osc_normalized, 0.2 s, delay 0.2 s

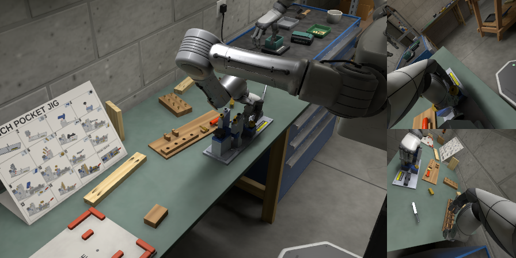R 609 -457 1057, 0 0 -100, 57 82 0, 51, tips 13 17 134, 25 85 136, 7 85 135, -11 44 71. L 462 -63 920, 0 1 -100, 21 98 1, 16, tips 15 -28 134, 16 -74 136, 7 -47 75, -11 -44 70. Base. Camera -52 1103 1806, 45 -67 -59, -83 -55 0

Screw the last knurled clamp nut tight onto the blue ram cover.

[-0.001, -0.002, 0.000, 0.000, 0.000, 0.000, 0.01, 0.000, 0.000, 0.000, 0.000, 0.000, 0.000, 0.000, 0.000, 0.000, 0.000, 0.000, 0.000, 0.004, -0.005, 0.003, -0.002, 0.001, 0.677, 0.69, 0.000, 0.000, 0.000, 0.000, 0.000, 0.000, 0.003, 0.001, 0.007, 0.000, 0.000, 0.000, 0.000, 0.000, 0.000]
